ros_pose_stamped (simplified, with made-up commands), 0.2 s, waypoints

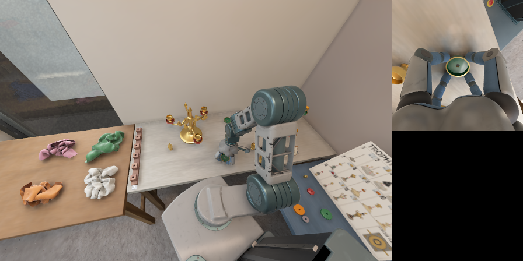R 249 -249 799, 0 0 -100, 21 98 0, 55, tips 0 -37 158, 37 0 157, 0 37 157, -37 0 157. Base. Head -33 51. Camera 4 122 1550, 53 -34 -77, -54 -84 0
pose: {position: {x: 0.2489, y: -0.2485, z: 0.7986}, orientation: {x: 0.104, y: 0.995, z: 0.000, w: 0.001}}
gripper: {position: 0.0546}
thumb: {thumb_x: 0.0000, thumb_y: -0.0366, thumb_z: 0.1575}
index: {index_x: 0.0371, index_y: 0.0000, index_z: 0.1574}
middle: {middle_x: 0.0000, middle_y: 0.0371, middle_z: 0.1574}
ring: {ring_x: -0.0371, ring_y: 0.0000, ring_z: 0.1574}
base: {forward: 0.0000, left: 0.0000, turn_left: 0.000}
head: {pan: -0.573, tilt: 0.885}

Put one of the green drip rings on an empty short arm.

gripper: {position: 0.0373}
thumb: {thumb_x: 0.0000, thumb_y: -0.0324, thumb_z: 0.1575}
index: {index_x: 0.0316, index_y: 0.0000, index_z: 0.1562}
middle: {middle_x: 0.0000, middle_y: 0.0316, middle_z: 0.1562}
ring: {ring_x: -0.0313, ring_y: 0.0000, ring_z: 0.1561}
base: {forward: 0.0003, left: 0.0000, turn_left: 0.000}
head: {pan: -0.572, tilt: 0.885}
